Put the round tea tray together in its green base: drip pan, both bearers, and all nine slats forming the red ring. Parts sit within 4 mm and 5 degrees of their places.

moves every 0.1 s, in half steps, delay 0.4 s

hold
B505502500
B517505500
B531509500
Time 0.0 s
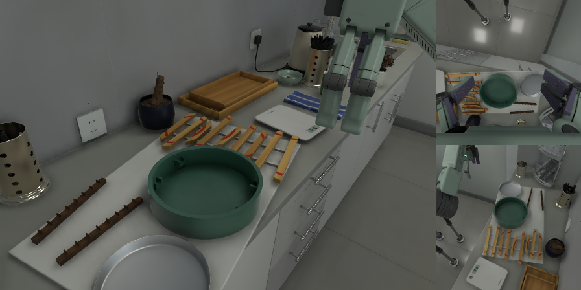C534 R541541335500600500453500412120e578511411

B536510500
B530509500
B515504500
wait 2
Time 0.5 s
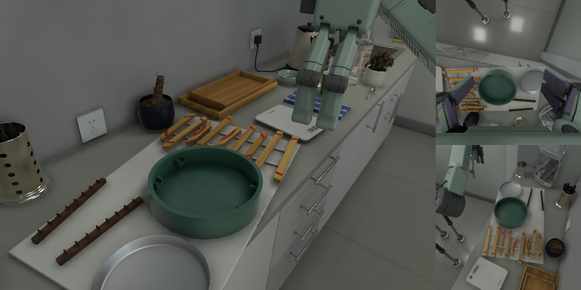C534 R533541336500600500453500412120e572511413

hold
hold
hold
hold
R493514498498504501488
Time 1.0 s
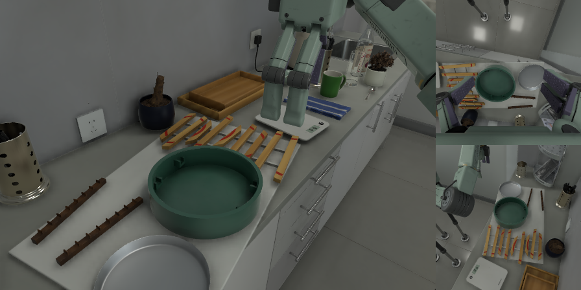C534 R527541338500600500453500412120e564511414

R486530496498510501460
R473556496496516501460
R464576493493522504460
R455592492492528507460
R453596492494530506460
R453596492494530506460
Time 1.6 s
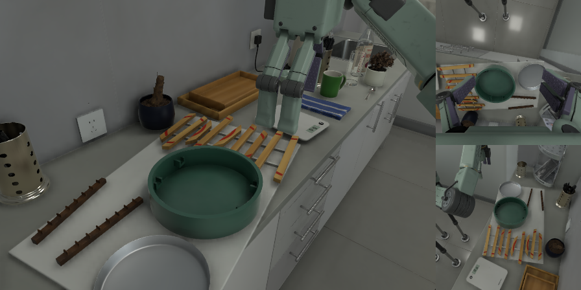C534 R525544337500600499450499413114e564512415

R453600491492530507460
R453600491492530509460
R453596492494530508460
R455592492494530508466
R460582492494526508500
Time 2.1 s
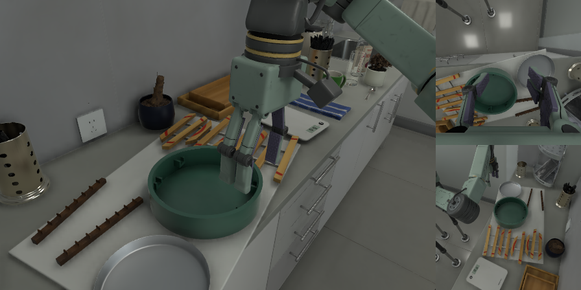C534 R514567336495600495431493428071e561519417

R469562496496518508500
R480542496497512505500
R489524497499506504500
R496514499
R498508501
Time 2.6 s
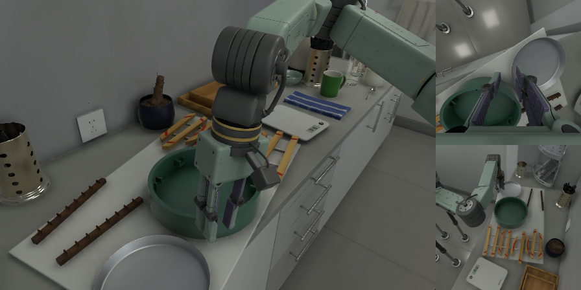C534 R502592333487599492415485449025e555528417

R498506501
hold
hold
hold
R500510500
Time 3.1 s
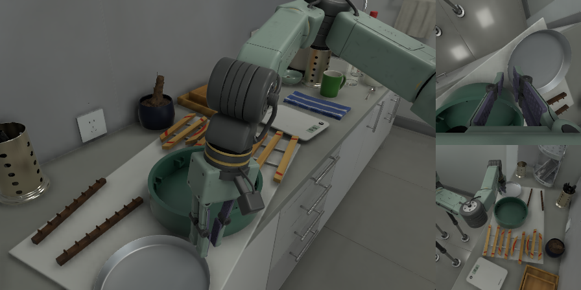C534 R499599333484598492413482454018e553531417

R499524498499502498500
R499536496
R494540496
R494536496
R495526497500500500482
R498514501
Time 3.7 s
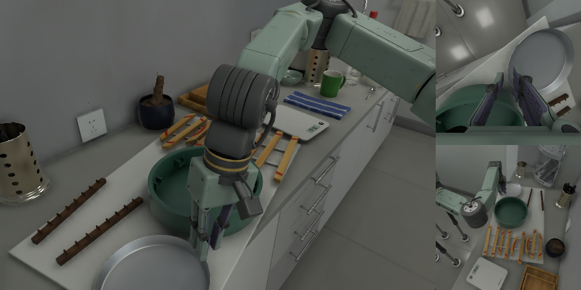C534 R499601333484598492413482454018e553532417

R500504500
hold
hold
hold
R500498500
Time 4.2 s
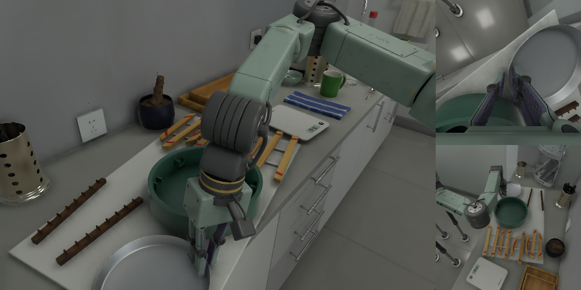C534 R498609332485598492413483455015e550536416

R500486500
R500470500
R499446503
R502428506501504502500
R510428518501514502500
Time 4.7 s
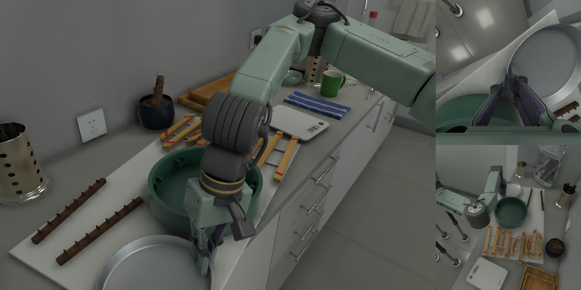C534 R498610332485598492413483455006e550536416

R520442534500528500500
R530466558498546501500
R540486575498560501500
R546496586500570500500e584492537
R548500585500570500500e579512535
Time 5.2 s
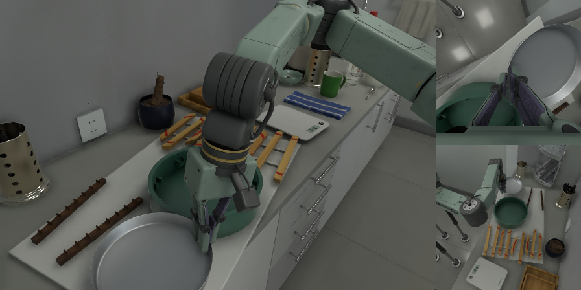C534 R499595334484598493411483459006e554528416

R544502582500566500500e577508527
R540500575502560499500e572496520
R528500552502542499500e552490510
R518502534503528501500
R507506515501512502500
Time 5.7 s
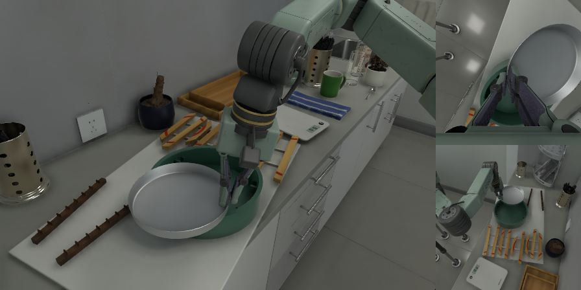C534 R509591353483598502402482511006e573525425

R501510504
R500508500
hold
hold
R500512500
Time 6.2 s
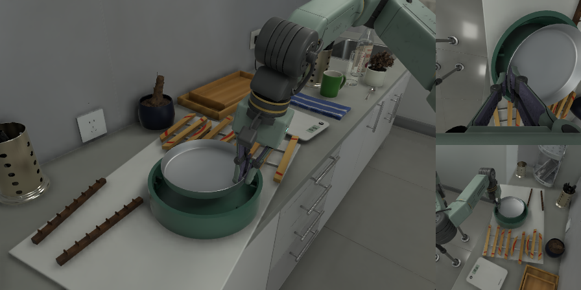C534 R516592366484598508412482544006e586524428

R500528500
R500544500500502500500
R500548500499502498500
R500542500498500494500
R500532500496500493500
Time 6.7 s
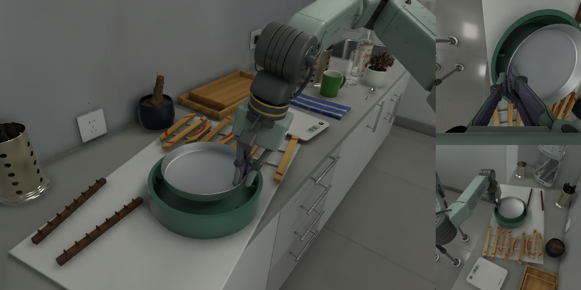C534 R516593366484598508412482544006e586525428

R498524501496500493500
R498516501496500493510
R500508500498500494506
hold
hold
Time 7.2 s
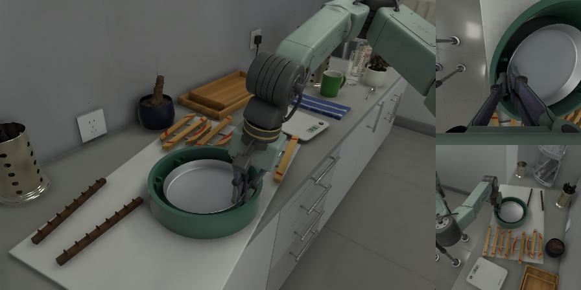C534 R516605366489599506412487545006e582530429

hold
R500500500
hold
hold
R502492499
R502482499
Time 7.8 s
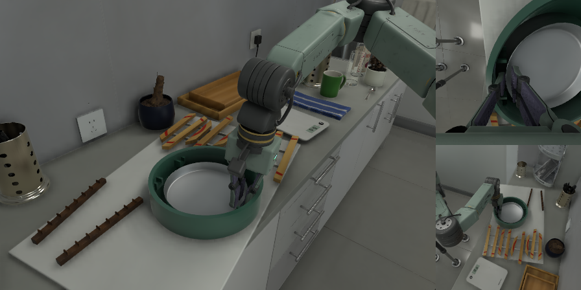C534 R516607366492600504411491545012e581531429

R501462497
R494448496500500500503
R472448492
R447458488499502498505
R420478482497504497500
R400492479497506497503
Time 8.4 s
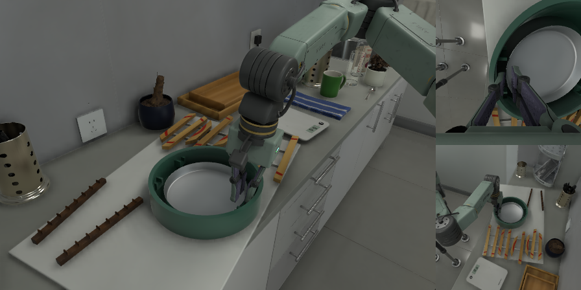C534 R516603366492600504411491545012e582529429

R393502477499506496500
R389502476499506496500
R389502476499506496500
R391504477499506498500
R391508477497506499500
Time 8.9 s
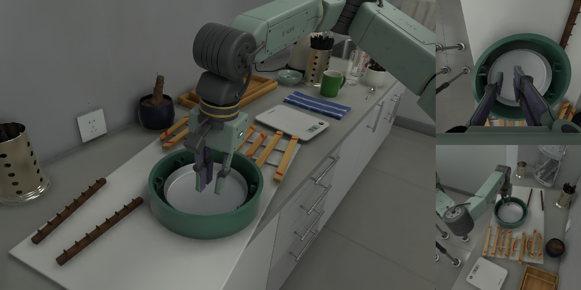C534 R497594361494600503413494548021e569526424

R391514477497506499500
R396522480
R409528480500504500500
R430526486500504500500
R457520491
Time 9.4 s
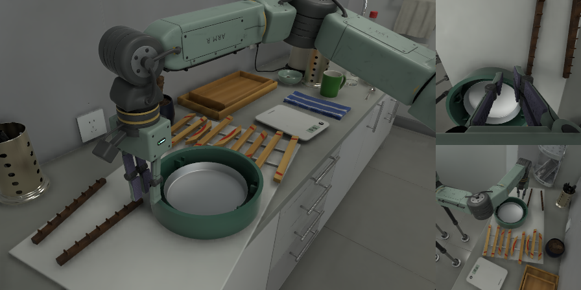C534 R468595355499600501415499553021e544530410

R480516498
R494516500
hold
hold
R500500500
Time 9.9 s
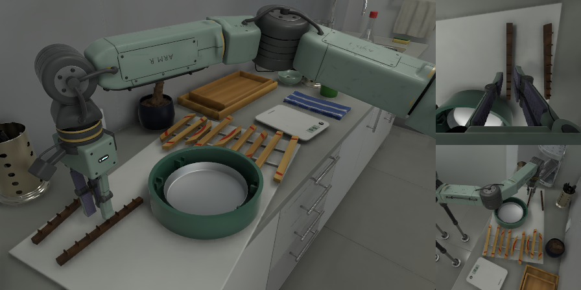C534 R451600351501600500417501555021e529536395

hold
R500502500
R500508500
R500518500
R502528499500502500500
R502534499
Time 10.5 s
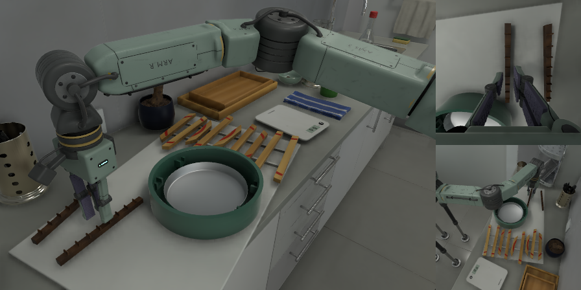C534 R450603351500600500417500555021e529537395

R500530500
R500522500498500501487
R500512500
hold
hold
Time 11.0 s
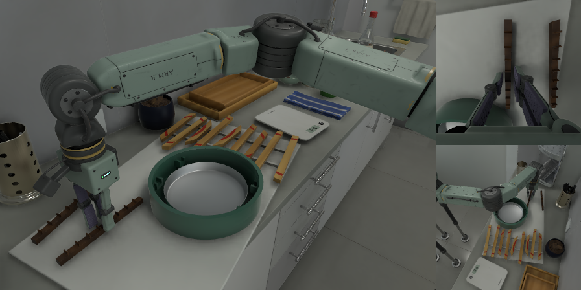C534 R450608351500600500417500556021e529540395

hold
hold
R500496500
R500482500500500500490
R500460500
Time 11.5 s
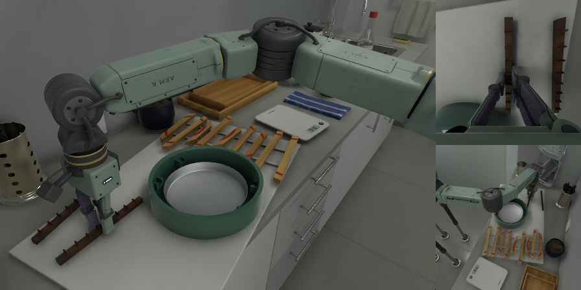C534 R450611351500600500417500556011e529542396

R503428501500502500500
R509408503499508498500
R528420509499530498500
R553450518502552499500
R577480527502574499500
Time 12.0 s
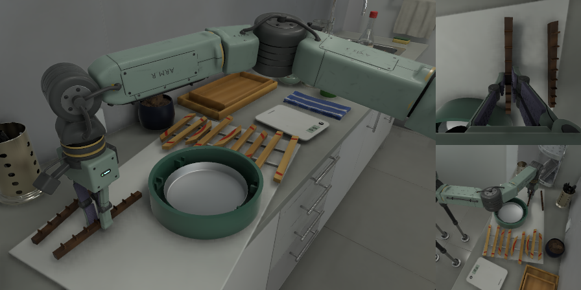C534 R450605351499600500417500556011e529540396

R591500533499590498500
R598510535497598499500
R601512536499600498500e580474557
R600510534499596498500e576498557
R590508531499590498500e573502549
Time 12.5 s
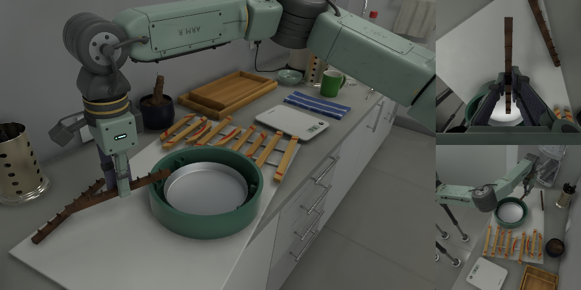C534 R463591355499600501449499586011e538528402

R569508523499568496500e557494532
R545506515499546498500e537504521
R522510508499524498500e514522516
R508514504e499530511
R500510500e497518505
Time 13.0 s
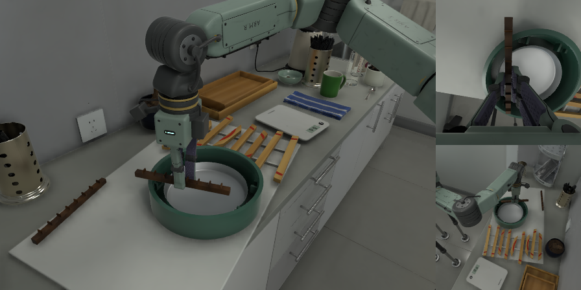C534 R488593364499600500532500595011e559524418

Re498506501
hold
hold
R499510498
R501522497501500502500
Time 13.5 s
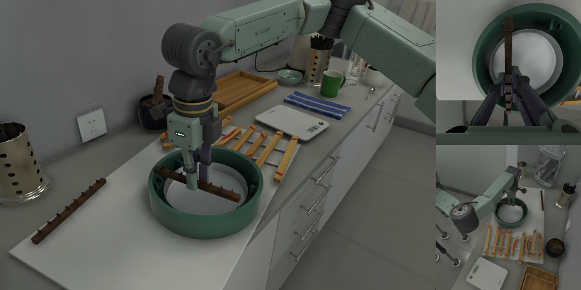C534 R492596366500600500545500589011e563527421

R501530497
R499528498
R500524500
R500518500
hold
hold
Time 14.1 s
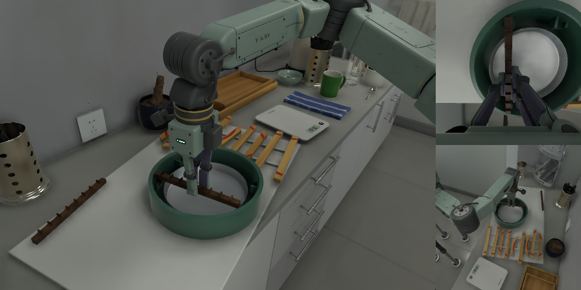C534 R492598365500600500545500589011e562529422

hold
R500500500500500500510
R500500500500500500507
hold
hold
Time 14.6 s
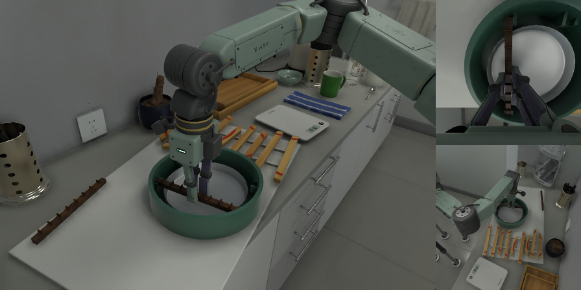C534 R492603365499600500545500589011e562531422

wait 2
R500486500
R498468501500498500500
R489448499500490500500
R475440500500480500500
R445456499500458500500
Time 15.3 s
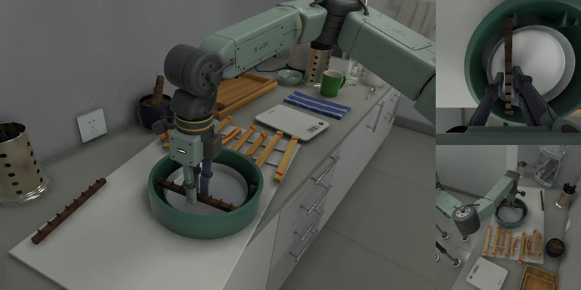C534 R492603365499600500545500589018e562531422

R419482498500438500503
R400502498500424500500
R392510498500416500500
R389514497500414500500
R387516498501414502500
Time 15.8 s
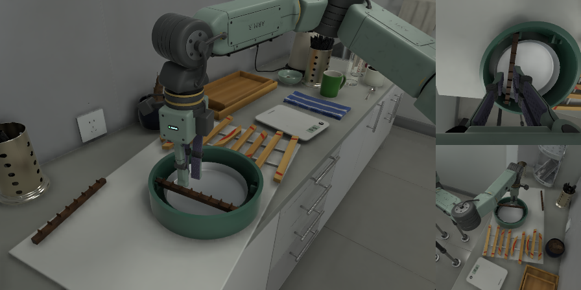C534 R486591365499600500530500595018e559527419

R387520498501414502500
R392524498501416504500
R396528499501420504500
R404528498501426504500
R428524499503444503500
